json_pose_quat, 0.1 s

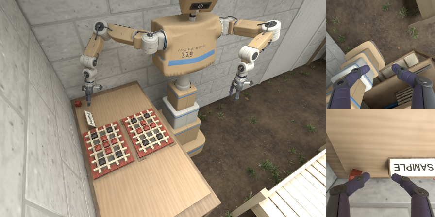R -98 -719 899, -1 -34 -94, 100 -3 0, 45, tips 0 -31 146, 0 31 146. L 367 143 977, 0 0 -100, 88 -47 0, 45, tips 0 31 146, 0 -31 146. Base. Camera 874 -635 1718, -61 32 -73, 45 89 1
{"right": {"position": [-0.098, -0.719, 0.899], "rotation": [0.119, 0.708, 0.684, -0.124], "gripper": 0.045, "thumb": [0.000, -0.031, 0.146], "index": [0.000, 0.031, 0.146]}, "left": {"position": [0.367, 0.143, 0.977], "rotation": [0.002, -0.859, -0.513, 0.000], "gripper": 0.045, "thumb": [0.000, 0.031, 0.146], "index": [0.000, -0.031, 0.146]}, "base": [0.000, 0.000, 0.000]}

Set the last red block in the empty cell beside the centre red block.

{"right": {"position": [-0.140, -0.752, 0.899], "rotation": [0.119, 0.758, 0.624, -0.146]}}
